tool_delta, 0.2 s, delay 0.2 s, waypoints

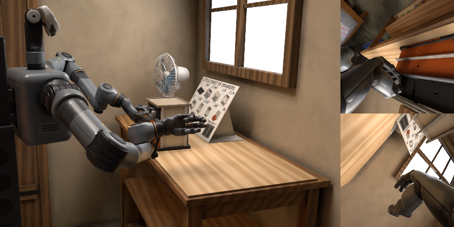R 110 327 1294, 91 -12 -40, 39 -15 91, 50, tips 17 14 124, 27 80 125, 6 80 125, -13 40 67. L -77 339 1587, 95 -1 31, -22 -73 64, 11, tips 17 -33 123, 25 -60 124, 6 -60 124, -13 -42 57. Base. Camera 1262, 0 21 98, 100 -1 0

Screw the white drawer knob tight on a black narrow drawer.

R500500500500500500499t500500500i500499500m500500500r500500500 L500498499502500601489t500491498i500504499m500504499r500501501 B500500500
